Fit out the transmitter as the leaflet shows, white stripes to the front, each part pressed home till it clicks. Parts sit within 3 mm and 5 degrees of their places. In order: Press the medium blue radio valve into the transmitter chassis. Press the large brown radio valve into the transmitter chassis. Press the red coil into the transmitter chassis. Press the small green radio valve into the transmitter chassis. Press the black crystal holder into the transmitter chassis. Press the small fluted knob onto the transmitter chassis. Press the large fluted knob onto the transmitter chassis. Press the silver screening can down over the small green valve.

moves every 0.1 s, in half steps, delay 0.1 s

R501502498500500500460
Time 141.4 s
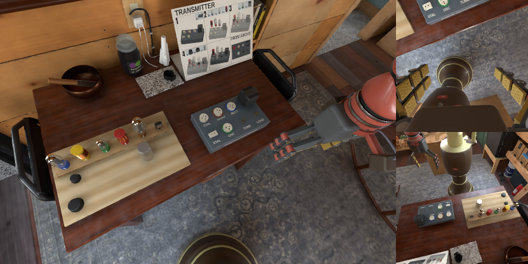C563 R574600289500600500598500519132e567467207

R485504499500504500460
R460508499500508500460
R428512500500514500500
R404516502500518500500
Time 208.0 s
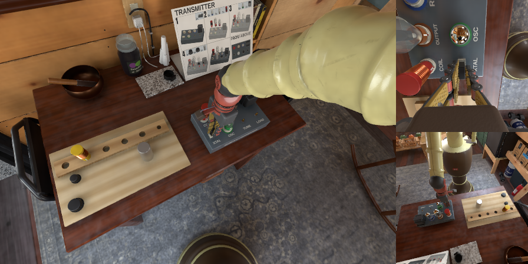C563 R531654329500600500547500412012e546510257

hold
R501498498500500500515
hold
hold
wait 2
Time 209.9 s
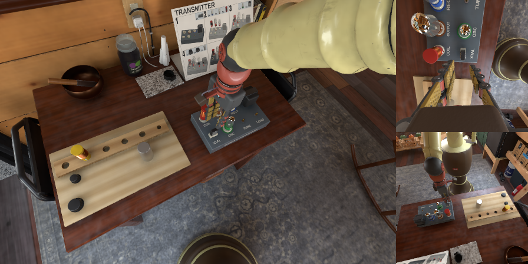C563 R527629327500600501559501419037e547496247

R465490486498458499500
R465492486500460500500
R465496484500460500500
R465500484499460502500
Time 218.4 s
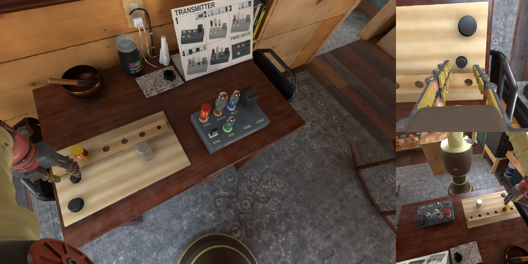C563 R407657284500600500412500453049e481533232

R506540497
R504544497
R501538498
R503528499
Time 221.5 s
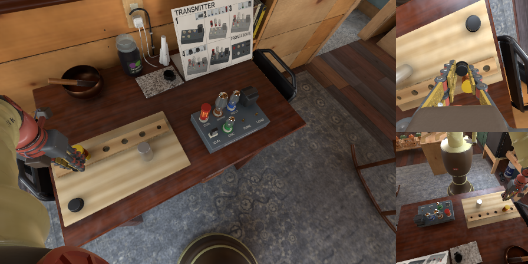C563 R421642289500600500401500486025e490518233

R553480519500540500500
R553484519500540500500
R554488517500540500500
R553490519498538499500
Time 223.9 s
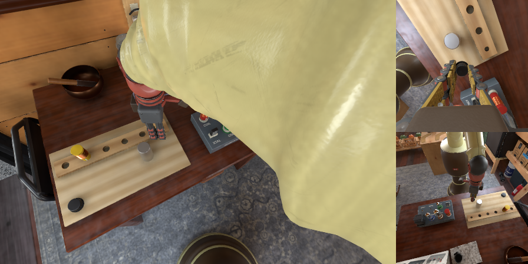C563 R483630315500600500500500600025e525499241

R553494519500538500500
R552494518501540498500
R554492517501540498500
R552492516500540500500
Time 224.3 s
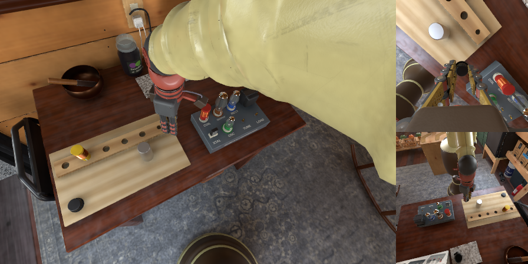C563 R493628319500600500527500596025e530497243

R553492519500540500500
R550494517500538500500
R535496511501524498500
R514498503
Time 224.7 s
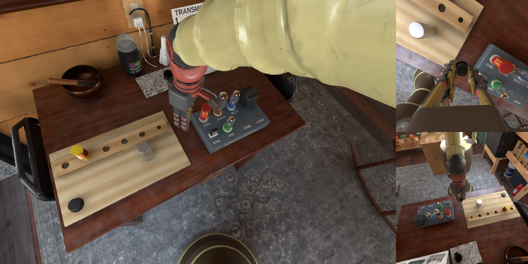C563 R504627323500600500553500585025e535497244

hold
hold
hold
R524498506499516502500
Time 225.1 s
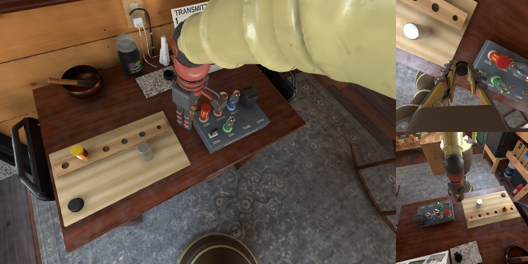C563 R505626324501600500556500583025e536496244

R543494513499532502500
R555492520501540503500
R553492519500540500500
R553494519501540498500
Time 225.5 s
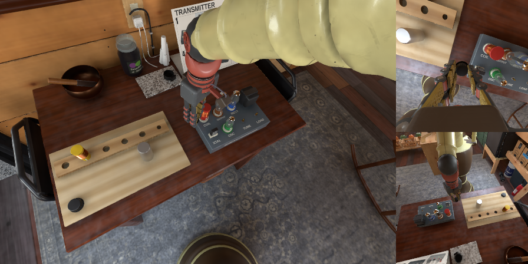C563 R512625327500600500570501572025e540496245

R552494518501540498500
R552494518500538500500
R553492519500538500500
R553492519500540500500
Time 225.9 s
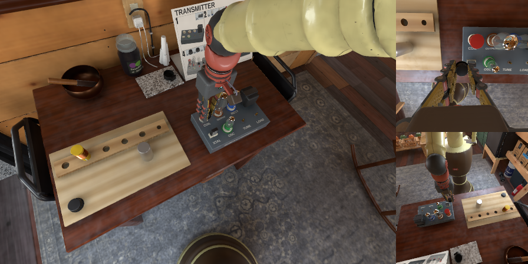C563 R522624331500600500587500549025e544496247

R554494517501540498500
R554494517501540498500
R553492519501540498500
R552492521500540500500
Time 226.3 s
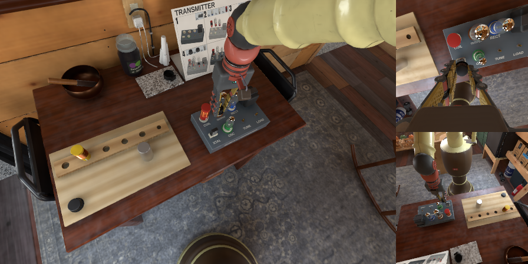C563 R532622335500600500597500523025e549496249

R553494519500540500500
R552494516500540500500
R553492519501540498500
R552492518501540498500
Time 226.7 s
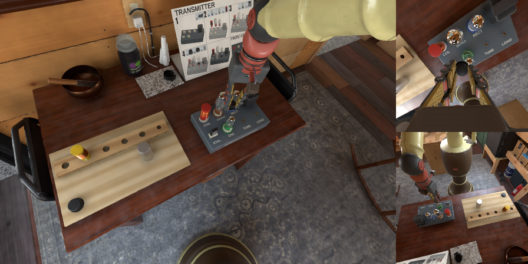C563 R543621340500600499600500495025e554497251

R552494518500538500500
R552496518502538501500
R553496519502540501500
R552498516501540498500
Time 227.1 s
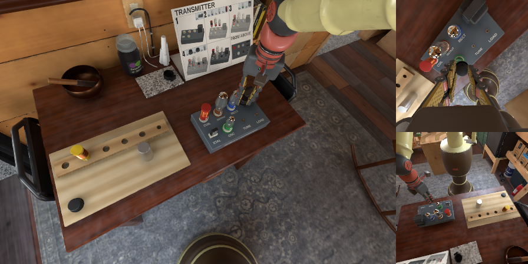C563 R553619344500600500595500468025e559498253

R552500516501540498500
R552504518501540498500
R552506518500540500500
R552512518500540500500
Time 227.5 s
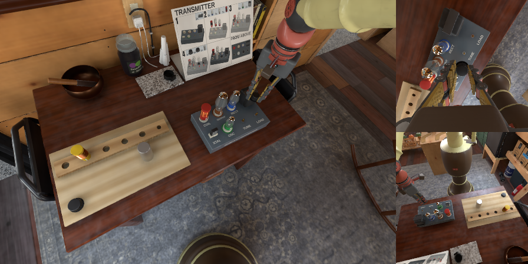C563 R564619348500600500581500442025e564501255

R552518518500540500500
R550532517501538498500
R550548517501538498500
R540574514501532498500
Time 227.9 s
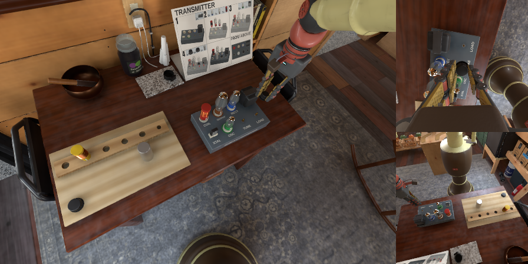C563 R574623352500600499562500422025e569506259

R530594511503524499500
R514600503503512499500
R504588497
R497564496
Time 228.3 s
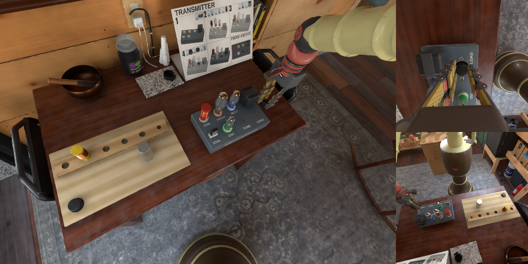C563 R581640355500600499547499412025e573517266

R497544496
R496522498
R497510496
hold
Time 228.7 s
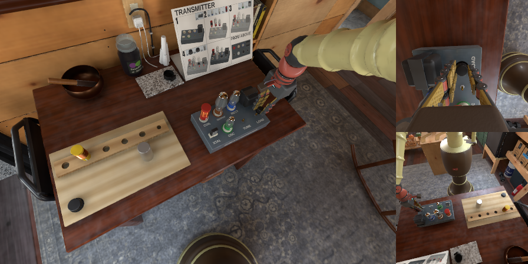C563 R581650355500600500547500412025e573522268

hold
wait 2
R497500496
R495500497
hold
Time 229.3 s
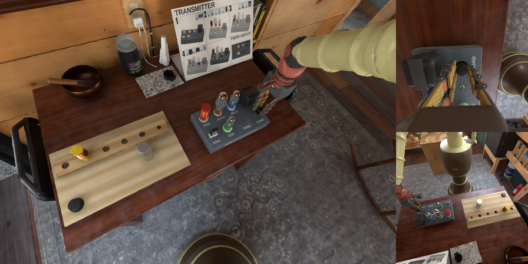C563 R581650355500600500547500412025e573522268

hold
hold
R499502497
R500506500
R500510500
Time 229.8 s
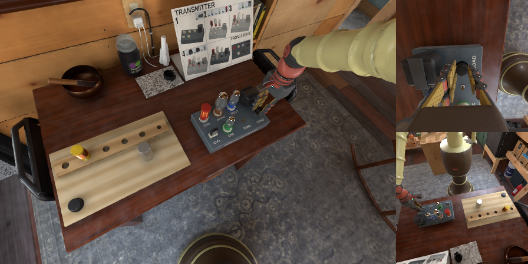C563 R580650355500600500547500412025e573522268

R498512499
R499512497
R499512497
R499510497
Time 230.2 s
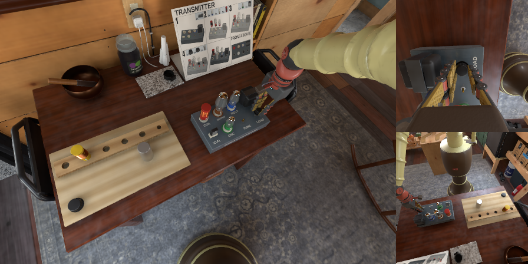C563 R580653355500600500547500412025e573524269

R499510497
R499512497
R499512497
R499512497
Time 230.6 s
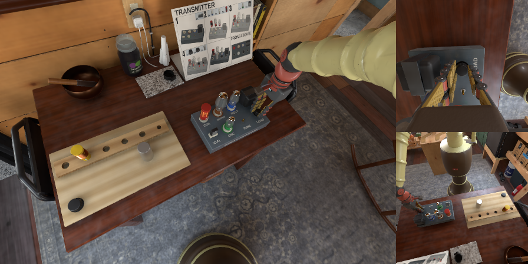C563 R580655355500600500547500412025e573525270

R499510497
R497510496
R498508499
R498510499
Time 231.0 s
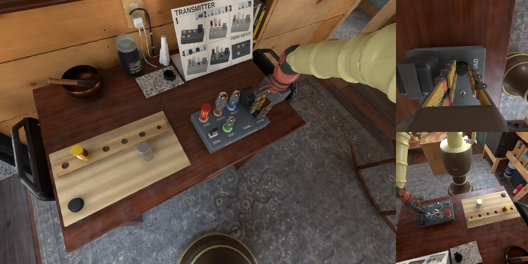C563 R580657355500600500547500412025e573526270

R499512497
R499514497
R499518497
R499522497
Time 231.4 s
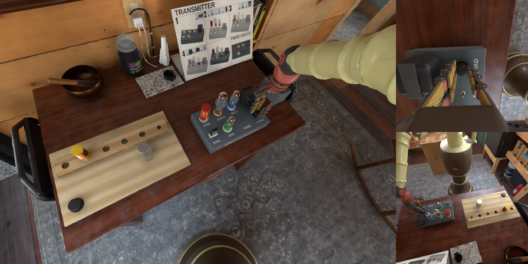C563 R580657355500600501548501412025e573527270

R498502499
hold
R499502497
hold
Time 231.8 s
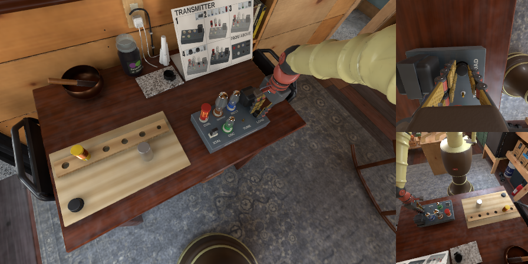C563 R580657355500600501548500412025e573527270

hold
hold
R499500497
R499498497
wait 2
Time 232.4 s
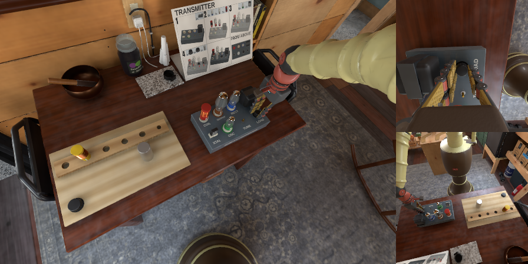C563 R580657355500600501548500412025e573526270

R499498497497502501500
R499498497499502502516
hold
hold
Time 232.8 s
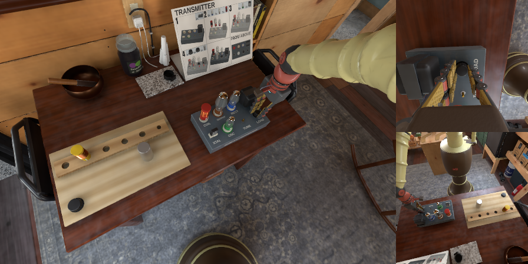C563 R580657355499600500547501412025e573526270

hold
hold
hold
hold
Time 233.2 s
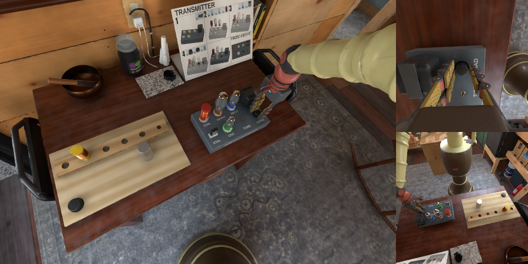C563 R580656355499600500547501412038e573526270

hold
hold
hold
R497474496
R499446497
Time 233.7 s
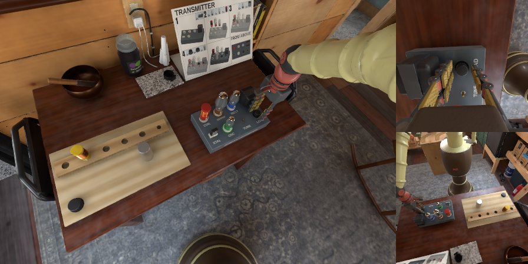C563 R580657355499600500547500412041e573526270

R498410499
R498398495
R489388494
R477392488498500499521
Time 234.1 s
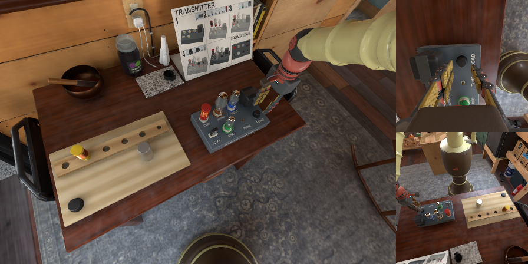C563 R580641355499600501547501412041e573517266

R452408475
R428428460
R410458448
R402478446
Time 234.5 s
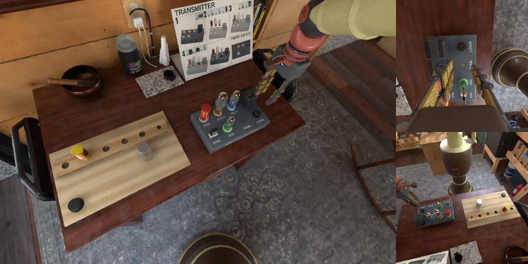C563 R572622351500600500547501412042e568504257

R398498444
R398508444
R401516443
R401518443
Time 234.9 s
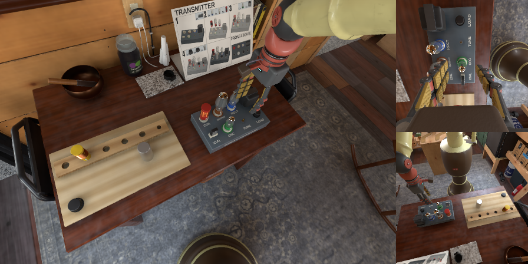C563 R552620340500600500547500412062e558496250

R401518443
R401516443
R404518443
R403518444
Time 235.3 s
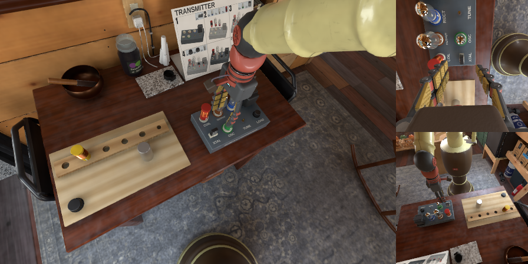C563 R531624328500600500547500412062e549493245

R403518444
R403518444
R405518445
R405516445
